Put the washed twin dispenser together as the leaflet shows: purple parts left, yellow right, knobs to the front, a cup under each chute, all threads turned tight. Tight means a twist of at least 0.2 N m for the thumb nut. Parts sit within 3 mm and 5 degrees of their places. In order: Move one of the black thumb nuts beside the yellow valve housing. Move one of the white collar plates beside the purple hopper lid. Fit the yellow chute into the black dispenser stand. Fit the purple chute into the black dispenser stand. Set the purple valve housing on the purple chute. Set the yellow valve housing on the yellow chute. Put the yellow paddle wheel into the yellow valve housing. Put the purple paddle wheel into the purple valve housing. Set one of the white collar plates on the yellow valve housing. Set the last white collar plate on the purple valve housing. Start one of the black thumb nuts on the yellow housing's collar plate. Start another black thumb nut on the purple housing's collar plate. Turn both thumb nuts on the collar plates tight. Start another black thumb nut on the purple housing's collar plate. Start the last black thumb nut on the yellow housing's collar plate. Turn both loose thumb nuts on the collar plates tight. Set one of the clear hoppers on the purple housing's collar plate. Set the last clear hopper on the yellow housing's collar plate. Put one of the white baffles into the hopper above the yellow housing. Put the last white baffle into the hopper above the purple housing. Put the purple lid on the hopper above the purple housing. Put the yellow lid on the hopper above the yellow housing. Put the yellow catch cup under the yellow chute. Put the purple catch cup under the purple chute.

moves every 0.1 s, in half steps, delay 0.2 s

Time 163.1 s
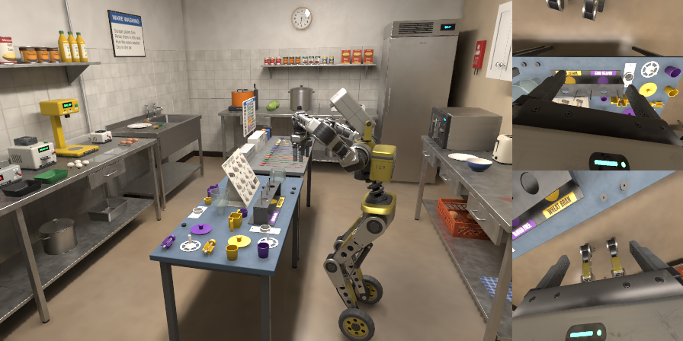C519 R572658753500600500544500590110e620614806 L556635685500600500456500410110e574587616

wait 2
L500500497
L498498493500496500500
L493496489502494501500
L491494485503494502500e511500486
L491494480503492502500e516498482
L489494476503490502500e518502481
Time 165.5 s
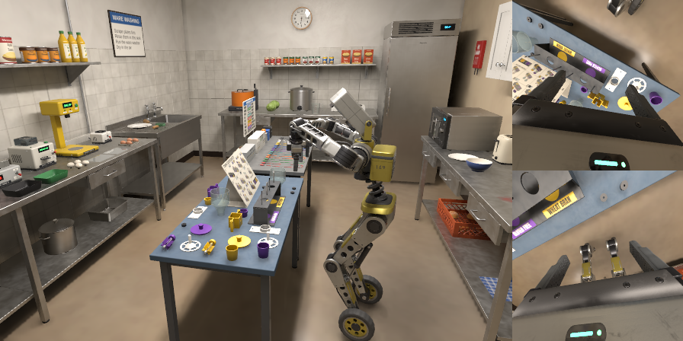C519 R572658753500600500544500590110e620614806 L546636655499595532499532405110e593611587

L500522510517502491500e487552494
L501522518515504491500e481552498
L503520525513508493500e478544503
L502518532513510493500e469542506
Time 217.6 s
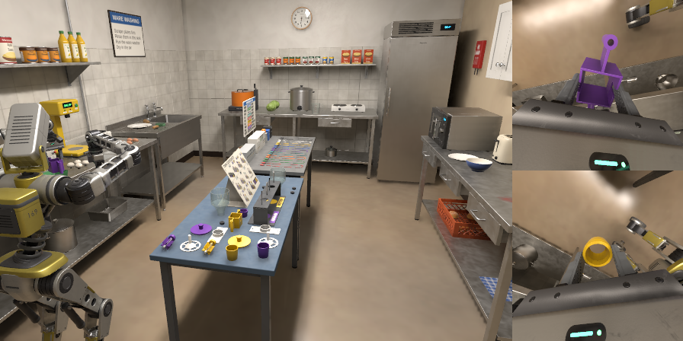C519 R290653673500600500557500418049e350614635 L226638684499600500437500423060e171597640

hold
hold
hold
B500500497
B500500493
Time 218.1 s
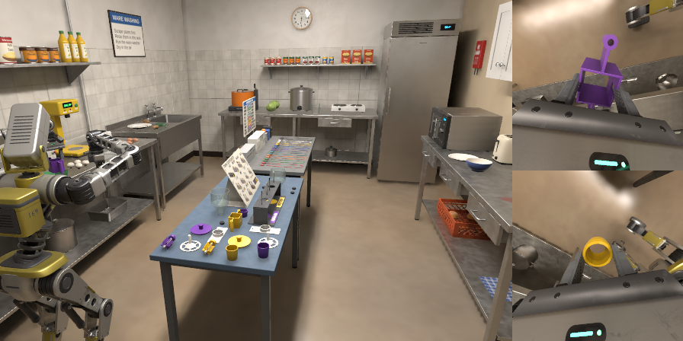C519 R290653673500600500557500418049e350614635 L226638684499600500437500423060e171597640

B500500487
B500500482
B500500477
B500500472
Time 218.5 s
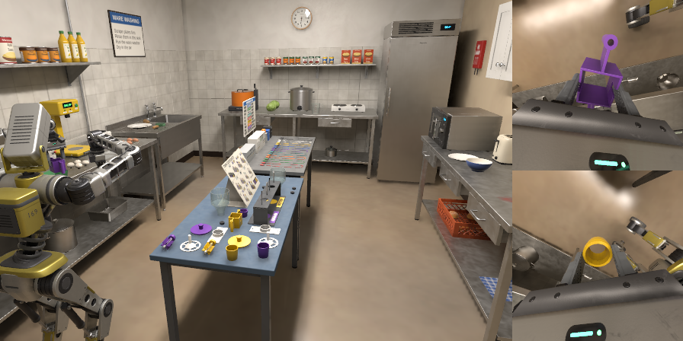C519 R293653672500600500554500416049e352614632 L230638684500600500435500424060e174597643

L503500500 B500500466
R503500500 B500500461
B500500457
B500500453
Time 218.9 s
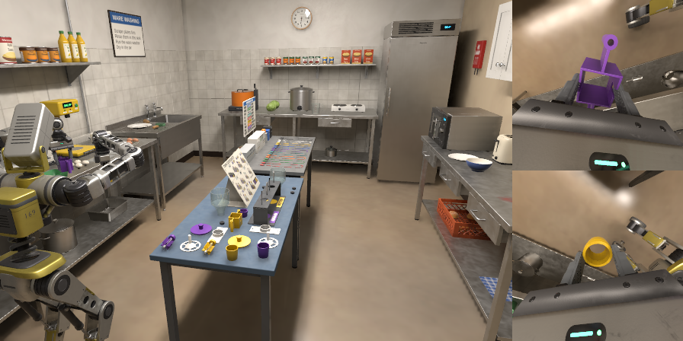C519 R303653669500600500546500411049e359614622 L241638687499600500428500431060e182597652

B500500449
B500500444
B500500440
B500500437
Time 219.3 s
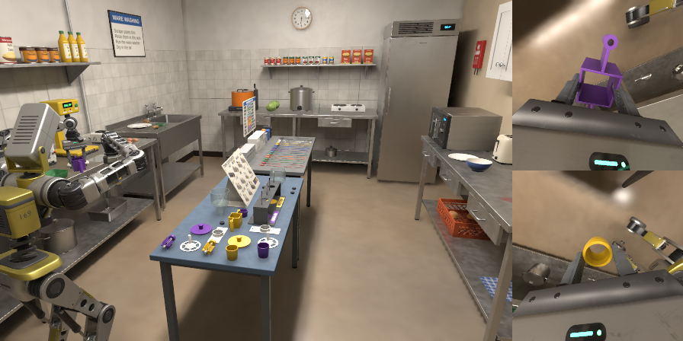C519 R318653661500600500532500405049e366614607 L259638689499600500418500442060e196597664

B500500433
B500500430
R501500498 B500500427
B500500424
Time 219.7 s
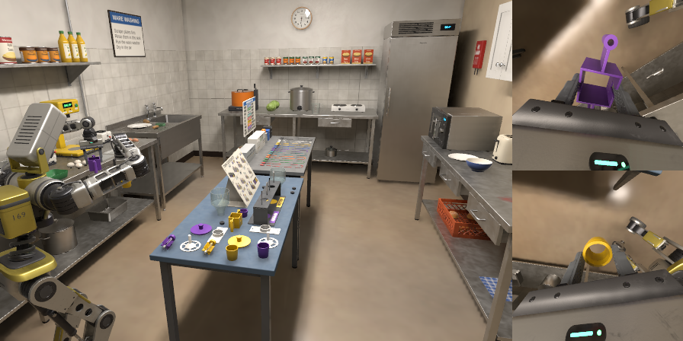C519 R336653649500600500513500401049e372614585 L284638687499600500408500460060e218597675

L503498500 B500500422
B500500420
L500500500 B500500419
B500500417
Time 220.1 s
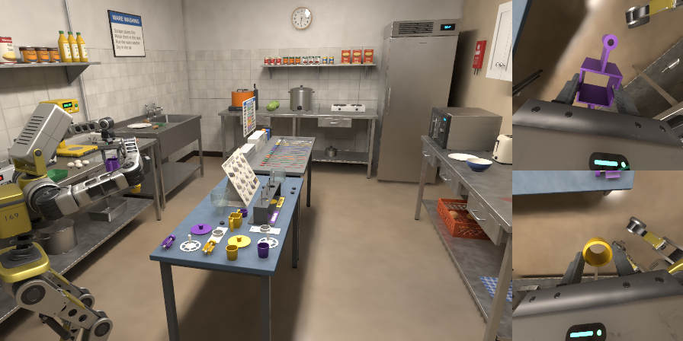C519 R353653629500600500489500401049e374614558 L312638679500600500402500482060e245597682

B500500416
B500500415
B500500415
B500500415
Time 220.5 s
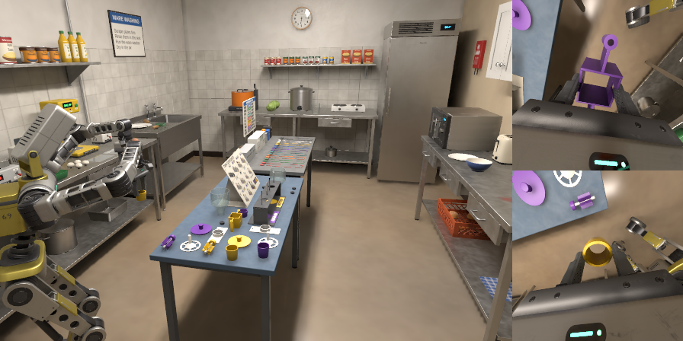C519 R367653604500600500465500406049e368614530 L339638663500600500400500508060e276597683

B500500415
B500500416
B500500417
B500500418
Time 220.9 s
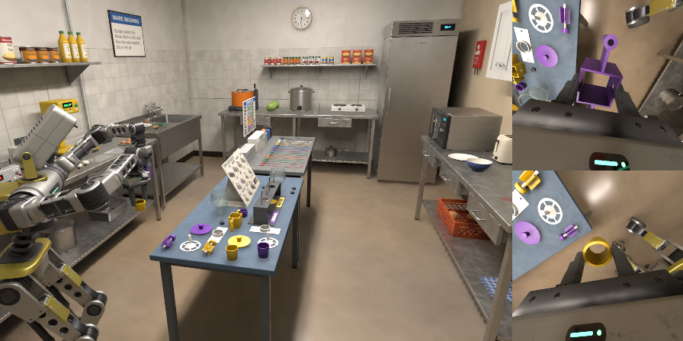C519 R373653576500600500441500419049e355614504 L362638640500600501406500533060e305597676

B500500419
B500501421
B500501423
B501500426
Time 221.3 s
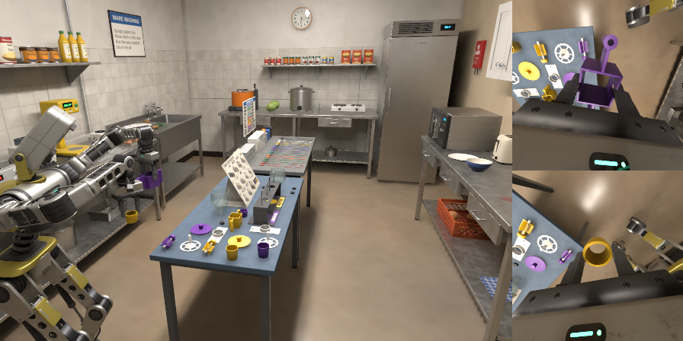C519 R372653548500600500423500436049e337614483 L377638613500600501417500556060e331597662

B501500429
B500500432
B500500435
B500500439
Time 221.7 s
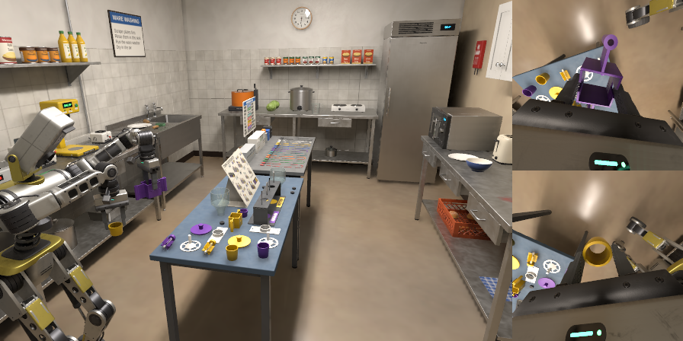C519 R365653524500600500411500455049e317614469 L385638586500600501432499573060e351597645

B500500443
B500500447
L499498502 B500500451
B500500455
